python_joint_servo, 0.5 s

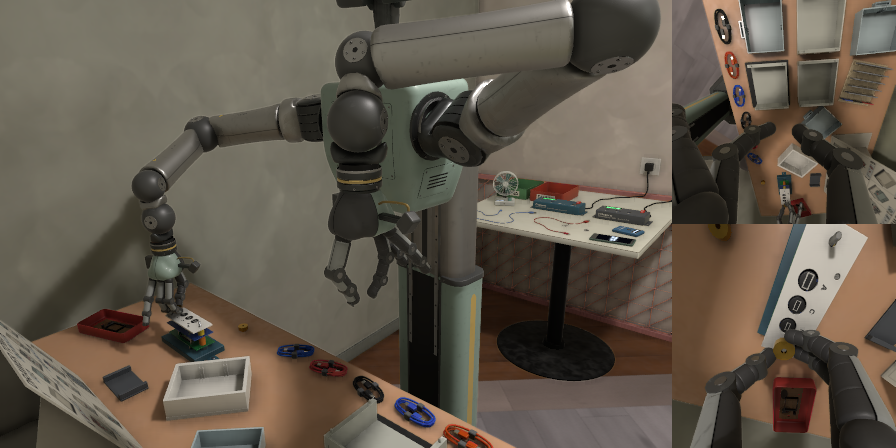R joints 82 58 -100 101 -74 -8 97, 484 -345 94, -1 -1 -100, 82 57 -1, 17, tips 0 -18 144, 23 10 144, 0 17 147, -23 81 144. L joints 144 60 -130 127 -82 24 -30, 415 322 346, 1 1 -100, 100 0 1, 18, tips 0 18 145, 23 -103 129, 0 -17 147, -23 -103 129. Torso joints 810. Base. Camera 814 805 645, -57 -76 -30, -79 61 -5
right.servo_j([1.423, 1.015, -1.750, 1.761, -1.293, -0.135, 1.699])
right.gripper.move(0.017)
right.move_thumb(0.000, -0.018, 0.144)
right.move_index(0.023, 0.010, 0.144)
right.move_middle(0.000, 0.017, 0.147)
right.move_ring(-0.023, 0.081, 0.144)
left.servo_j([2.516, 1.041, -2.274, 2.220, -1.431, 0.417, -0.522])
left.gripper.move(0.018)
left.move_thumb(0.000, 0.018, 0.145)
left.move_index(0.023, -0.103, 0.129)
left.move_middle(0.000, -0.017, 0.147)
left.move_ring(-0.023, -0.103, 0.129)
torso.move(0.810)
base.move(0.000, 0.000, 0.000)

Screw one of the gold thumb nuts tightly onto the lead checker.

right.servo_j([1.342, 1.031, -1.646, 1.776, -1.337, -0.168, 2.829])
right.gripper.move(0.003)
right.move_thumb(0.000, -0.009, 0.141)
right.move_index(0.023, 0.007, 0.143)
right.move_middle(0.000, 0.008, 0.143)
left.servo_j([2.513, 1.042, -2.276, 2.220, -1.429, 0.414, -0.522])
left.move_thumb(0.000, 0.019, 0.144)
left.move_index(0.023, -0.102, 0.128)
left.move_middle(0.000, -0.018, 0.146)
left.move_ring(-0.023, -0.102, 0.128)
torso.move(0.811)
